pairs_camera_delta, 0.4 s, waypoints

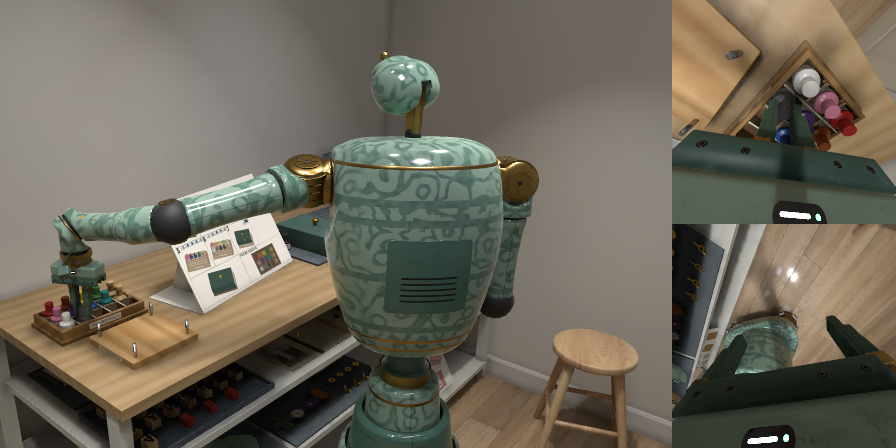R 348 299 1874, -2 95 32, 99 -1 10, 110. L -604 204 1452, -3 94 33, -99 -8 14, 17. Base. Camera 1573, 2 -95 -32

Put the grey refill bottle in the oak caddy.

R: position x=+0 y=+0 z=+0 | L: position x=+0 y=+1 z=+0 rotation rx=+0.1 ry=+0.0 rz=+0.0 grip=+10
